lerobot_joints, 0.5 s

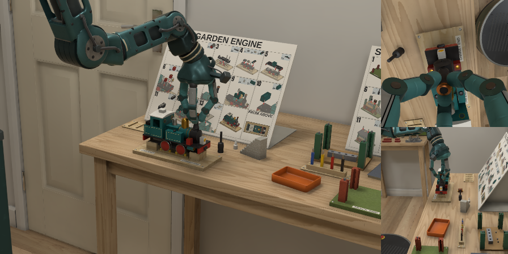R joints -1 14 84 -21 -64 -147, 523 -27 922, 0 0 -100, -88 48 0, 8, tips 0 -14 153, 11 6 152, -10 6 152. Torso joints 836. Base. Camera -600 -1058 1433, 69 64 -33, 69 -73 2
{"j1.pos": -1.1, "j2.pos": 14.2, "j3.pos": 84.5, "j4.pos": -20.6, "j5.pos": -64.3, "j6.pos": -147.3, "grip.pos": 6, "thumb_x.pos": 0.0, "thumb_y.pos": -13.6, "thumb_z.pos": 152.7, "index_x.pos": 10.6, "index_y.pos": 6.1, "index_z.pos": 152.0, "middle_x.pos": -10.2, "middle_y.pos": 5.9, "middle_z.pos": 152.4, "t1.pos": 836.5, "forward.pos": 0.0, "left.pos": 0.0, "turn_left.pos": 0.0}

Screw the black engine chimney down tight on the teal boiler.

{"j1.pos": -5.6, "j2.pos": 25.1, "j3.pos": 67.5, "j4.pos": -39.9, "j5.pos": -92.2, "j6.pos": -91.7, "grip.pos": 0, "thumb_x.pos": 0.0, "thumb_y.pos": -2.0, "thumb_z.pos": 146.7, "index_x.pos": -1.0, "index_y.pos": -1.4, "index_z.pos": 144.9, "middle_x.pos": 2.2, "middle_y.pos": -2.6, "middle_z.pos": 144.5, "t1.pos": 836.5, "forward.pos": 0.2, "left.pos": 0.0, "turn_left.pos": 0.0}
